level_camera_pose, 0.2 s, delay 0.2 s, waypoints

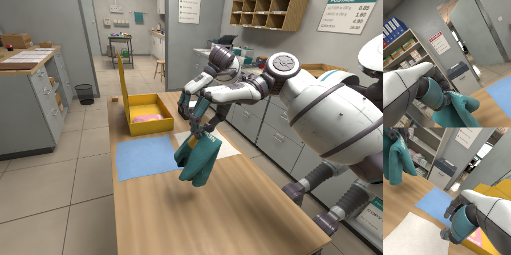R 33 348 714, -1 100 -1, -92 -1 -40, 31, tips 22 32 153, 30 84 155, 6 84 155. L 43 257 412, -39 90 -17, 83 43 36, 0, tips 20 -51 151, 30 -70 155, 6 -69 154. Base. Camera 525, 4 52 86, 100 -7 0
R508587428499600499408499460031t500500500i500500500m500500500 L511564353461590483583543536000t500500500i500500500m500500500 B500500500

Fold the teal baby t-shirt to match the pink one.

R508587428498600499408498460031 L508559352461590483583543535000t504482493i498514494m500505498
